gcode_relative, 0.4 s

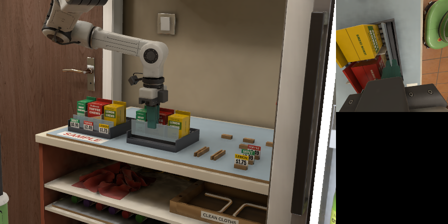R 619 -34 81, 4 0 -100, -100 0 -4, 3. Base. Camera -579 -747 436, 85 47 -22, 49 -87 4

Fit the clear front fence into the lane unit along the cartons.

G91 G1 X-0.4 Y0.1 Z-10.1 A0.0 B0.0 C0.0 S0.4
